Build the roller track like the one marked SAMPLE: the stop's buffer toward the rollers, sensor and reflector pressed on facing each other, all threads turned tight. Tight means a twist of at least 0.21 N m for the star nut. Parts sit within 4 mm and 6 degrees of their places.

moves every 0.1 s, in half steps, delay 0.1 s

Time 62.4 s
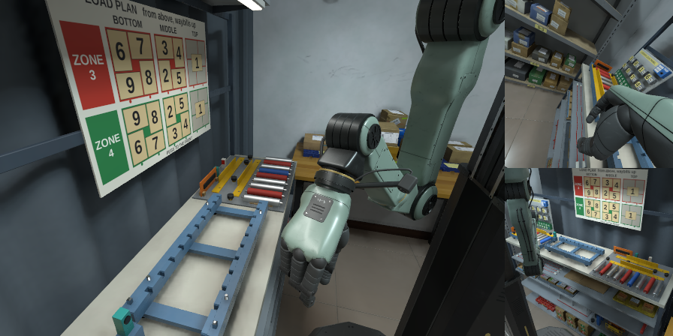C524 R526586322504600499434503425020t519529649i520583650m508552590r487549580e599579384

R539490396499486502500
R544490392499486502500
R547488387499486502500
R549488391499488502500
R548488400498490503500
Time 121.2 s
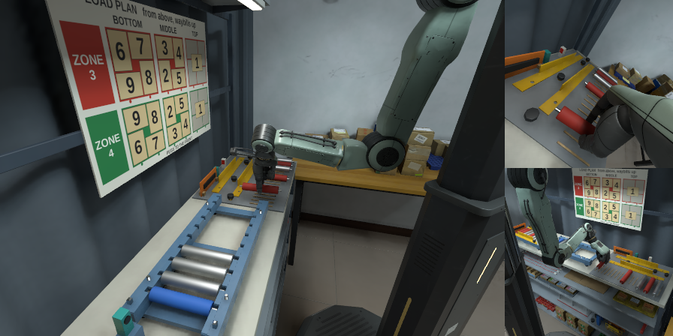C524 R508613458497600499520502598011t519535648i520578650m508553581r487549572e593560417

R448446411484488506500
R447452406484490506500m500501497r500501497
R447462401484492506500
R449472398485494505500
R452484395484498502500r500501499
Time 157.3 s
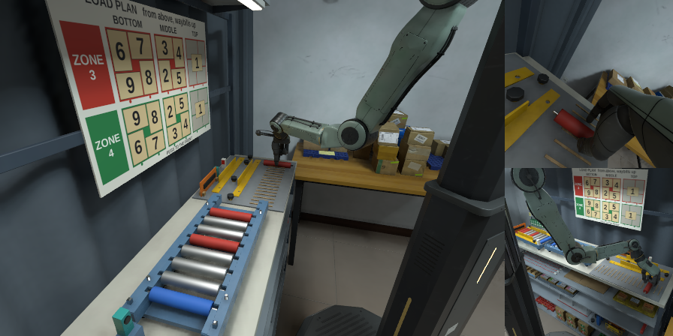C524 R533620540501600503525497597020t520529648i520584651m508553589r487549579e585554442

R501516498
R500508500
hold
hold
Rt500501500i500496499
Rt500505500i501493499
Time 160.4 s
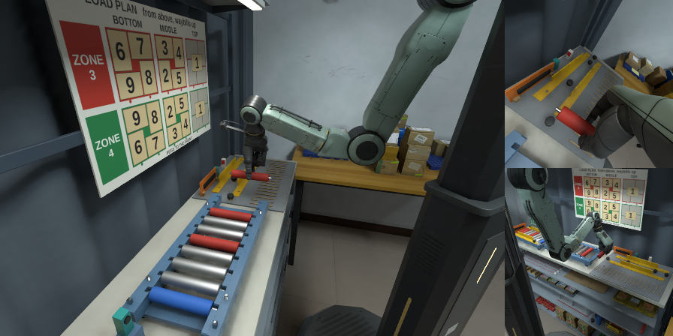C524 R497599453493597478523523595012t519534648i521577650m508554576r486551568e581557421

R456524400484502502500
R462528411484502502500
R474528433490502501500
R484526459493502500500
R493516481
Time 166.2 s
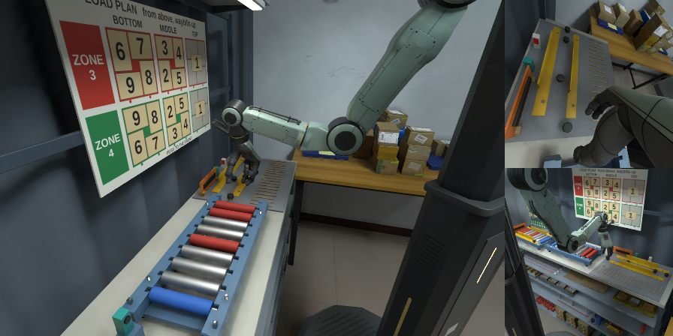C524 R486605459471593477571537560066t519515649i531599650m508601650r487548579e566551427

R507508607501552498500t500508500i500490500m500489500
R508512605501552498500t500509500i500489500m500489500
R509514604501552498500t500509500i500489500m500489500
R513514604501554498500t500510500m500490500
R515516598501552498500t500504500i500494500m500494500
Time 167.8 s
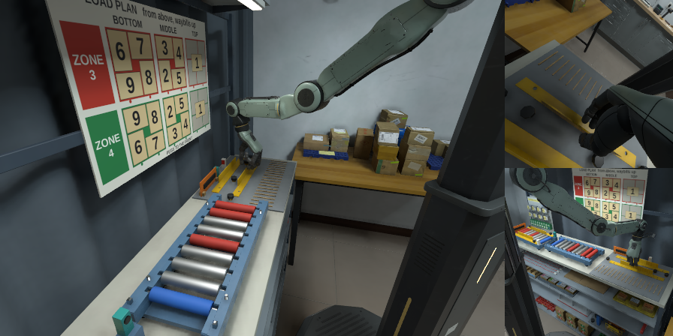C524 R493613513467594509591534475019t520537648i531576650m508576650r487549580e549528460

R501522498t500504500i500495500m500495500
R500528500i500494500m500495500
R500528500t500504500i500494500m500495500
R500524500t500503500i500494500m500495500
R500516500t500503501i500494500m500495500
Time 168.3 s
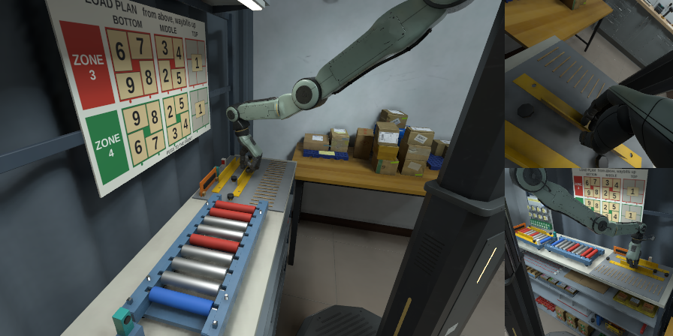C524 R493619513467594509591534475009t520541648i531569650m508570650r487548580e547526462

R500506500t500503501i500499500m500495500
Rt499500500i500498500m500499500
Rt501510496i499495498m500497498r500500498
R500502500t502519492i498490496m499493496r500500496
Rt503525490i497488495m499490495
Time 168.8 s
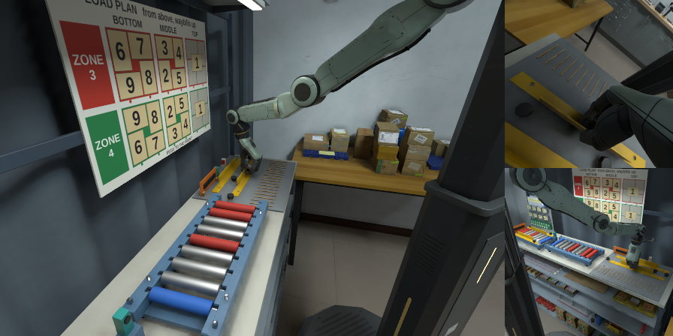C524 R493621513467594509591534475002t520543649i531565650m508565650r487549579e546524462

Rr500500496
Ri497488495m499490495r500500497
Rr500500497
Rr500501497
hold
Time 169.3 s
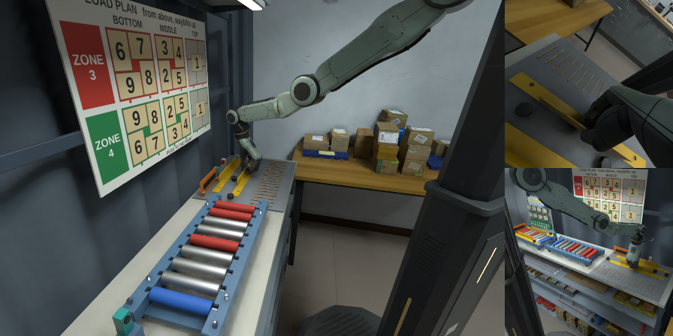C524 R493621513467594509591534475000t519545648i530564650m508564649r487549574e546524463

R500498500r500501497
R500478500500498500500
R500456500500492500500t503524491r500501497
R499450494501480498500
R499456487502470497500
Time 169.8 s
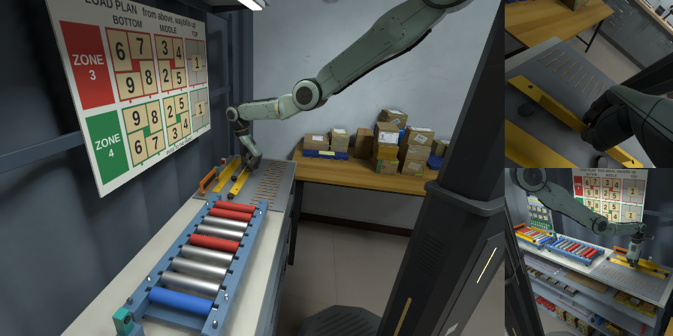C524 R493616513467594508592534478000t519547647i530564650m507564649r487550569e548528460

R498464482503466495500
R497468479503464495500t503521492i498487495r500501499
R496470476503464495500
R496472473505464496500
R495472471505464496500
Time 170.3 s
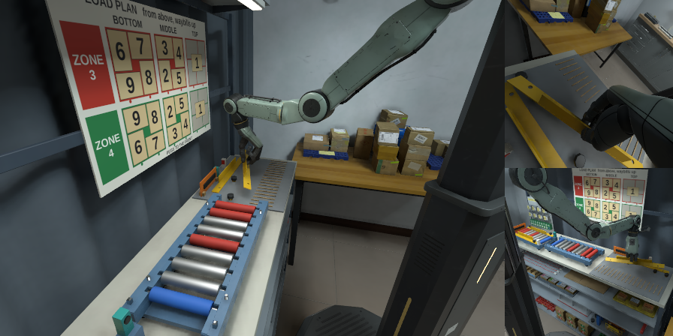C524 R493607508469595501595530506000t520547648i531565650m507565650r486551567e552536452

R496474466503464495500
R492476464503464495500
R492478464505464496500
R492478461505464496500
R493478460504464498500
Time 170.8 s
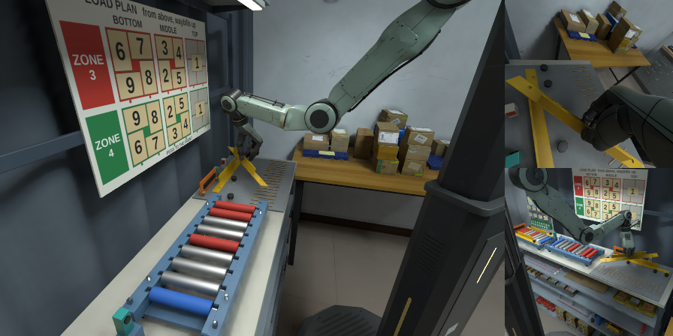C524 R491600499474597495588526539000t520547648i531564650m507565650r486552567e556542443

R493480460504464498500
R492482457503464495500
R491482456505464496500
R490484453504464498500
R491484451504464498500
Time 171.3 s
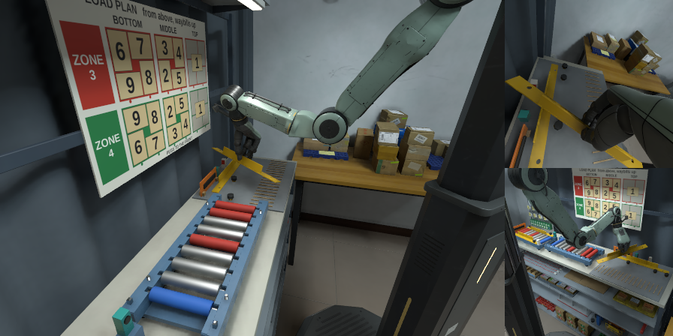C524 R489594486481598491567520571000t520547648i531564650m507565650r486552567e560547434

R490484453504464498500
R489486450504464498500
R488488449504464498500
R488488449506464499500
R489488447504464501500
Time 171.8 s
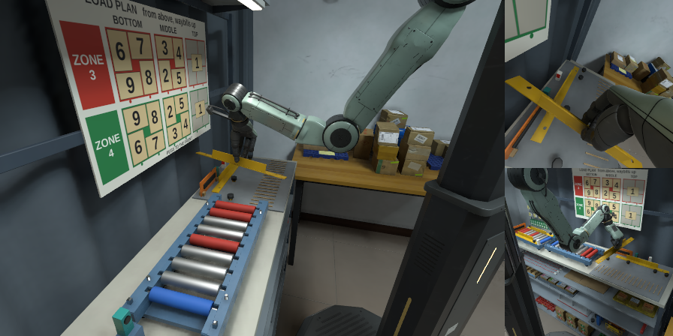C524 R486590473487599489539515591000t520547648i531564650m507565650r486552567e565551427

R488490445503464499500t503520492i497486494
R487492446503464499500
R486494445504462501500
R487494444506464499500
R485494442506464499500
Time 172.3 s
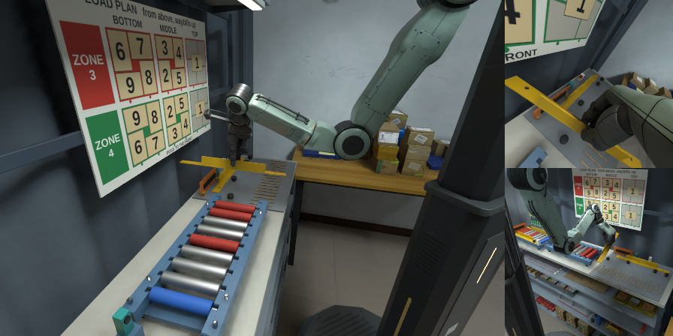C524 R482588458492599490505511599000t520547648i532564650m507565650r486552567e571554420

R486496441504464501500
R484496440503464502500
R484498440504464501500
R484500440504464501500
R483500439503464502500
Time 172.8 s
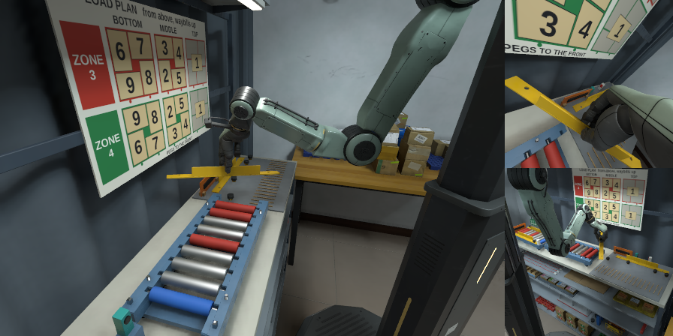C524 R478587441496600493471505595000t520547648i532564650m507565650r486552567e575556415

R483502439503464502500
R481506438503464502500
R481506438505464503500
R481508438505464503500
R479510436503464502500
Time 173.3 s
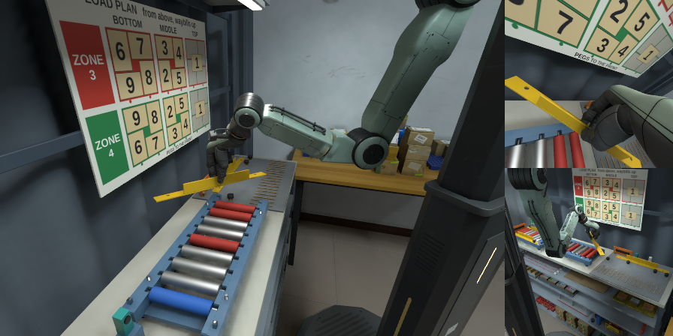C524 R472588424496600497440500580000t520547648i532564650m507565650r486552567e578557412

R478512435503462502500
R476512434505464503500
R476516434504464505500
R474518433504464505500
R473522435504464505500
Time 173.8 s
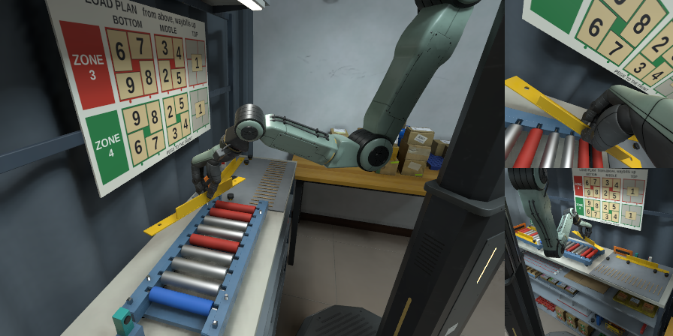C524 R466592406495600500416495554000t520547648i532564650m507565650r486552567e579557409

R472526437502464504500i495486494m500488493
R472528441502466504500
R476526453502474504500
R481520466502482504500
R489510483501490503500
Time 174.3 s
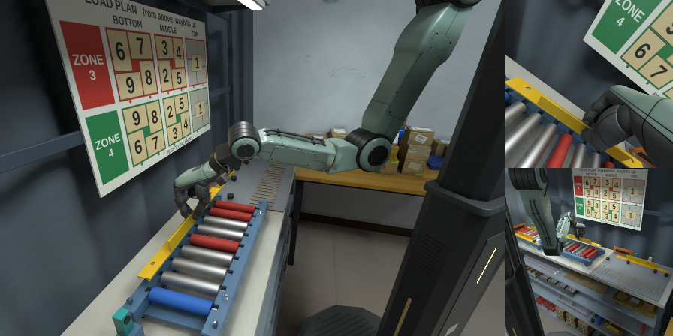C524 R459599391492600502404492527000t520547648i530564650m509564649r486552567e576556406

hold
hold
hold
hold
hold
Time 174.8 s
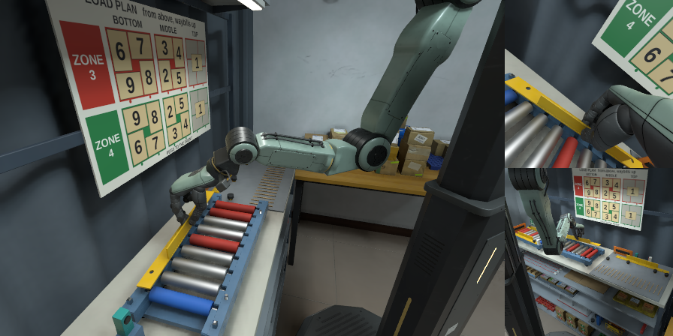C524 R457601388491600502403490520000t520547648i529564650m510564649r486552567e575555406

R500500500500502500500
R500500500500504500500
R500502500498506499500
R499504502498506499500
R497508501500504500500
R498508499499504502500
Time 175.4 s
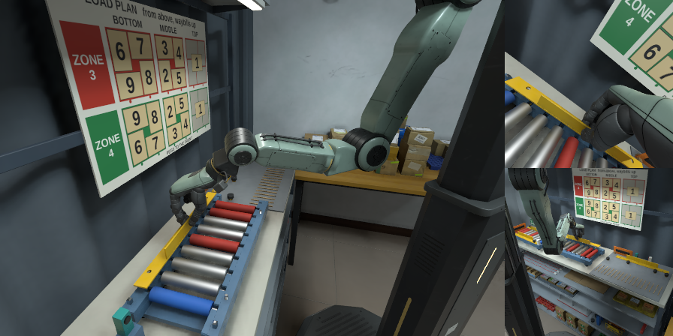C524 R456602388491600502403491524000t520547648i529564650m510564649r486552567e575555406

hold
hold
hold
R500500500
hold
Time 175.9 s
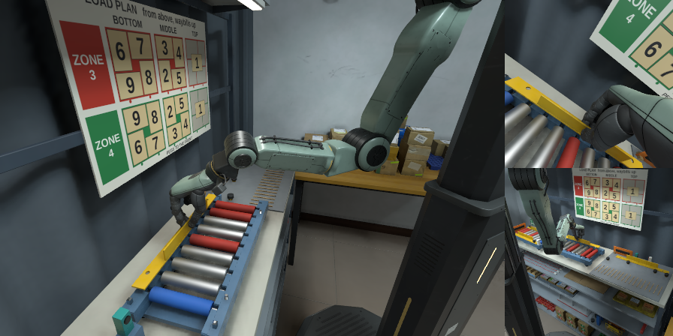C524 R456603388491600502404491526000t520547648i529564650m510564649r486552567e575555406

hold
hold
R504500501
R507504500500502500500
R504506501
R500506500t504520492i498487494
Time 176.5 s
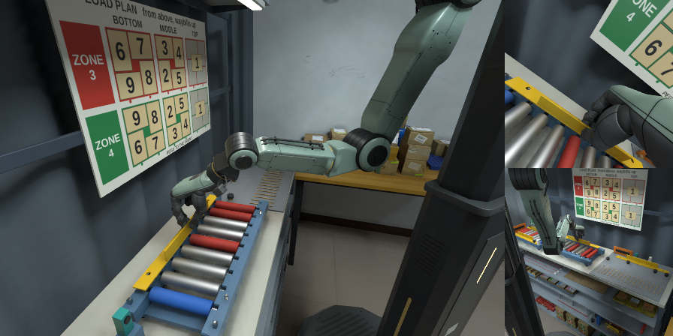C524 R457604388491600502404491527000t520547648i529564650m510564649r486552567e575555406

R497506501
R497504501
R497502501
R497502501
R500504500
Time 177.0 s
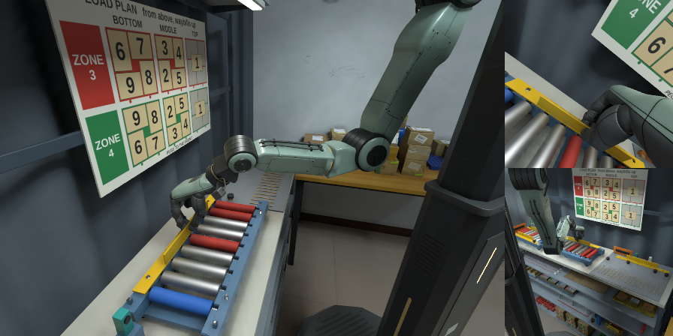C524 R456605388491600502404491527000t520547648i530564650m510564649r486552567e575555406

R502506501
R502508501
R502508501
hold
R501502498
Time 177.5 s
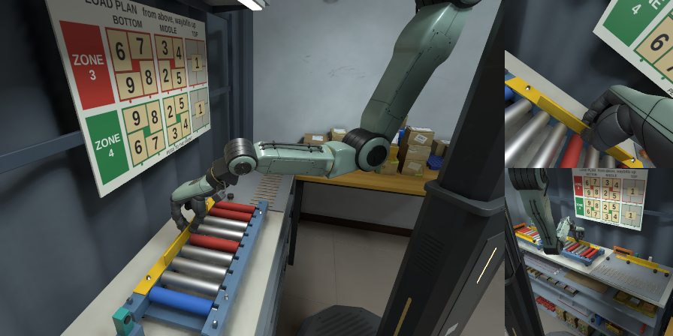C524 R456607388491600502404491527000t520547648i530564650m510564649r486552567e575555406

hold
hold
hold
R500500500
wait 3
R500502500t502512496i499493497m498492496
R500502500499500497500t500502499i500499499m500499499
R502502501501500498500t500499500i500501500m500501500
hold
Rt500499500i499500500m500501500
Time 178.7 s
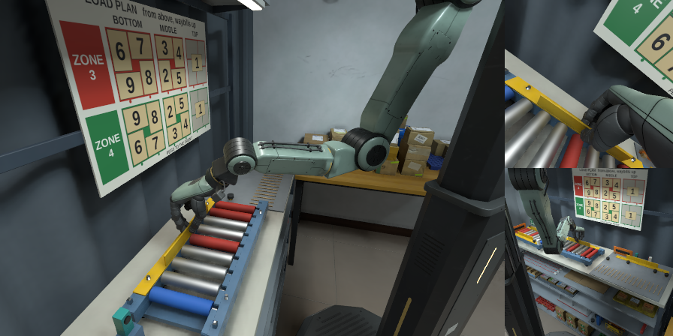C524 R456607388492600502404491527001t520545648i531565650m510566649r486552567e574555405

R500498500i500501500
R500484500t500496500i500504500m500504500
R499466504t500491501i500511500m500510500r500498505
R503452528i500509500m499508500r500497508
R509448556498502499500t500496500r500497508
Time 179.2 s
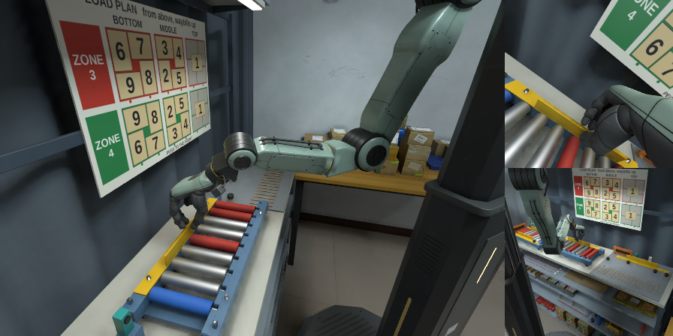C524 R456602389491600502404491527015t520538648i530573650m510573649r487550570e574555406

R514452585497502498500r500499507
R516460604
R518468612499500497500r500500503
R520474613498502496500
R517480614m499500500r500500501
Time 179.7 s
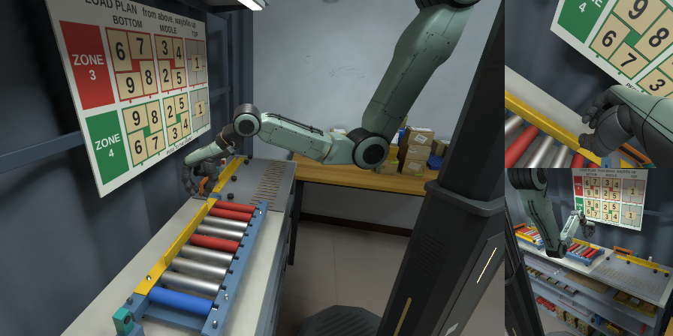C524 R461591415493600500404493528020t520537648i530576650m509575650r487548579e578557413

R519488615
R519494617501500498500
R519498617
R519502615
R517506614499500497500
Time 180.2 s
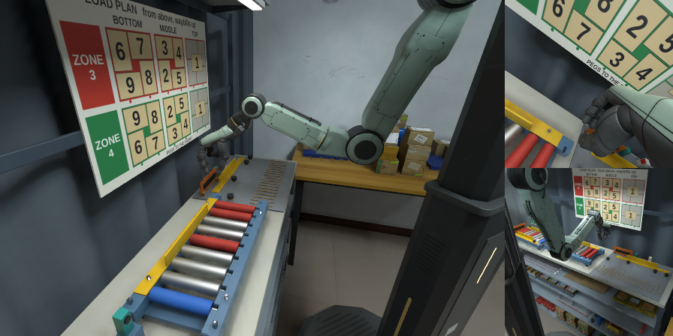C524 R467589447494600499404495528020t520537648i530576650m508575650r487548580e580557421

R516512615
R515516617
R514522614
R512524613501498498500
R511530612
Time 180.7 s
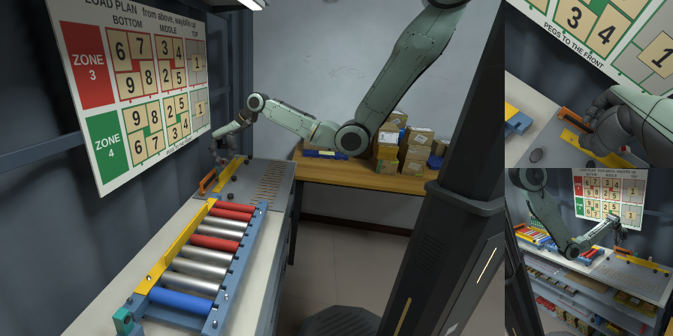C524 R471593478496600498404496528020t520537648i530576650m508575650r487548580e578555432

R506534611
R506540609503500499500
R502544604504498498500
R498546592
R492544578502500497500
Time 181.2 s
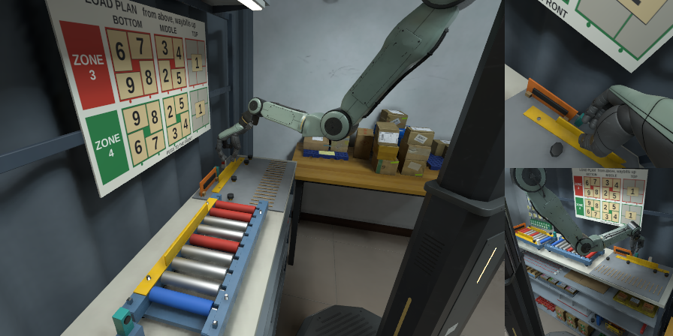C524 R473604508497600498403498525020t520537648i530576650m508575650r487548580e571548447

R490540560503500495500
R487532542
R491520521
R496508507
R498500499
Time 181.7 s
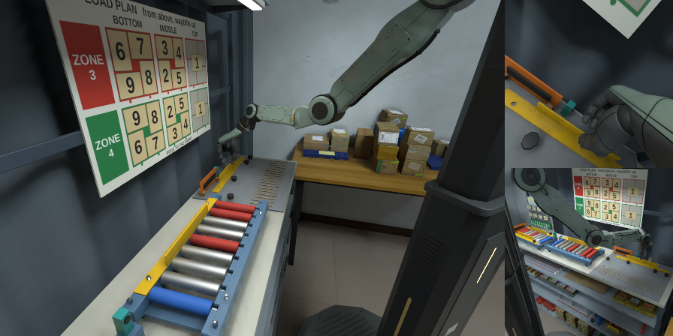C524 R471613521500600499403500525020t520537648i530576650m508575650r487548580e563539460

hold
hold
hold
hold
R500498500e501508498
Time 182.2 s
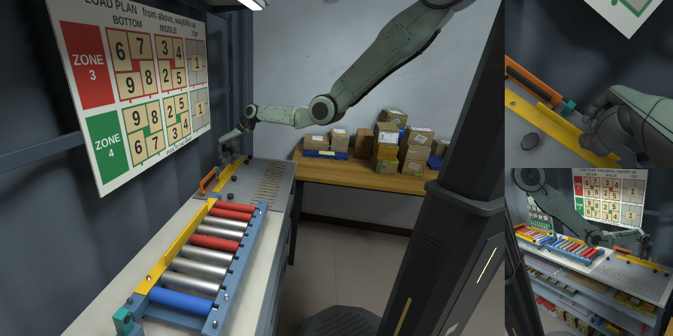C524 R471613521500600500403500525020t520537648i530576650m508575650r487548580e563539459

Re502518497
Re502528497
Re502534497
Re502538497
Re502538497
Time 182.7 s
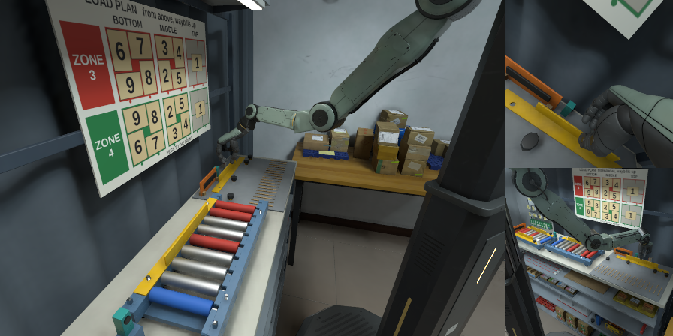C524 R471612521500600500403500525020t520537648i530576650m508575650r487548580e563544459

Re501536498
Re500532500
R500502500e500526500
Re500518500
hold
